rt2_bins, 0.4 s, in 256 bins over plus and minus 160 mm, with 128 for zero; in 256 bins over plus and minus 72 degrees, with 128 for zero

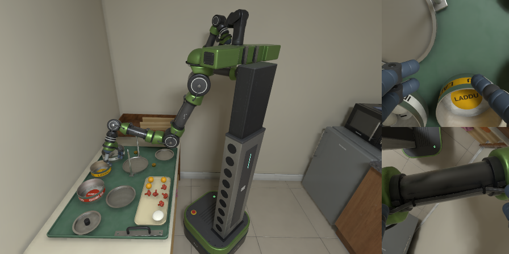R 276 -196 1514, 0 0 -100, 100 0 0, 126, tips 0 -75 146, 12 74 147, -12 74 147. L 389 624 938, 2 -10 -99, -34 93 -11, 58, tips 0 38 145, 12 -37 147, -12 -37 146. Base. Camera -606 895 1697, 65 -59 -48, -66 -75 3

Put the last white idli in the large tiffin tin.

0 128 128 128 128 128 128 0 128 128 128 128 128 128 128 128 128 52 144 133 130 130 153 138 128 128 128 128 128 128 128 128 128 128 128 128
